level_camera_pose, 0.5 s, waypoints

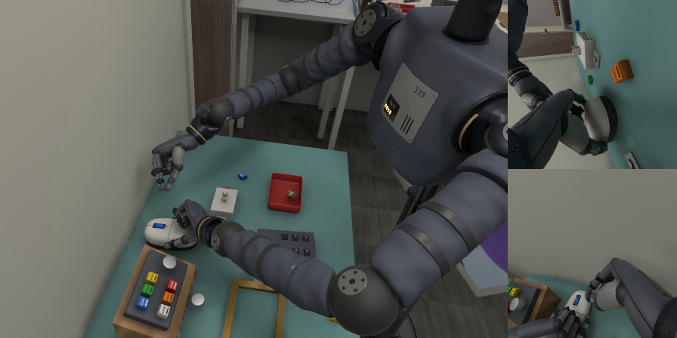R -172 676 663, -7 64 -76, -100 0 9, 0, tips 15 39 124, 17 51 126, 7 43 68, -10 41 61, -22 40 55. L -147 765 598, -80 59 7, -10 -1 -100, 45, tips 15 -4 125, 14 -85 125, 6 -45 62, -10 -43 56, -22 -42 51. Camera 797, 4 68 74, 100 -6 0
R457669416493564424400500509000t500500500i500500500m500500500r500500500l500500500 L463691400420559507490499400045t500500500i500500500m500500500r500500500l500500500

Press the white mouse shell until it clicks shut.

Rt500504498i500497499l501500500 L463691400420559507490498400049t500502500i500497500
